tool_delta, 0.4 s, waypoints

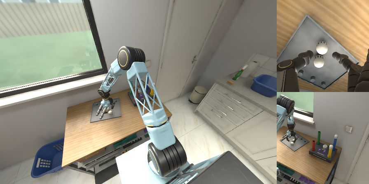R -320 843 596, -5 100 -4, -63 -6 -77, 56, tips 0 -40 176, 30 124 157, 0 39 178, -30 125 157. Base. Camera 939, 0 69 72, 100 0 0

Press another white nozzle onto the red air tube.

R501497527501500500501t500500500i500499501m500500500r500500500 B500500500
